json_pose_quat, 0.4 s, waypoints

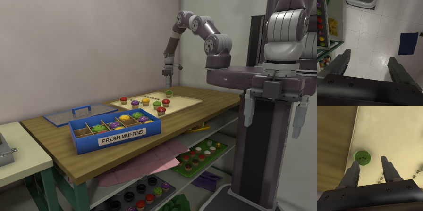R -85 -630 99, 2 0 -100, 88 48 2, 55. L 465 174 173, 0 0 -100, 0 100 0, 94. Base. Camera 967 282 358, -69 -67 -28, -69 72 -2
{"right": {"position": [-0.085, -0.630, 0.099], "rotation": [0.006, 0.508, 0.861, 0.005], "gripper": 0.055}, "left": {"position": [0.465, 0.174, 0.173], "rotation": [0.001, 0.000, -1.000, -0.001], "gripper": 0.094}, "base": [0.000, 0.000, 0.000]}

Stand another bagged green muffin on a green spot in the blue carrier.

{"right": {"position": [-0.109, -0.638, 0.098], "rotation": [0.001, 0.509, 0.861, 0.004]}}
